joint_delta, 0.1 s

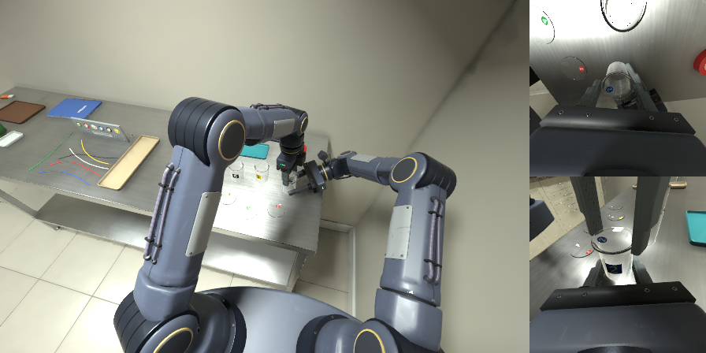R joints 7 71 4 63 40 78 50, 535 -9 19, -32 88 -36, 94 34 0, 49. L joints -32 54 -14 73 -3 61 94, 535 -5 80, -3 -7 -100, 94 -34 0, 60. Torso joints 516. Camera 49 10 673, 62 9 -78, 15 -99 0

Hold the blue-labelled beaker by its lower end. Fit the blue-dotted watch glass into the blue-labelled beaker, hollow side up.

R500500500500500500500496 L500500500500500500500514
